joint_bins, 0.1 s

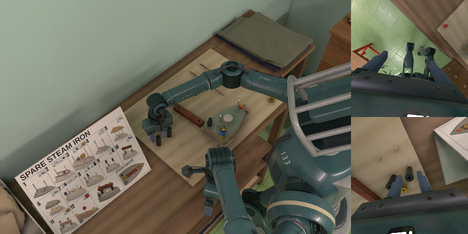R joints 86 15 -92 60 -92 85 -93, 582 -94 65, 1 0 -100, 67 74 0, 40. L joints -27 132 54 130 -50 80 -115, 299 186 266, 0 0 -100, 0 -100 0, 110. Torso joints 349. Base. Camera 245 739 1361, 18 -58 -79, -95 -31 0

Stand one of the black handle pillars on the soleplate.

127 128 128 127 128 128 128 39 128 128 128 128 128 128 128 255 128 128 128 128
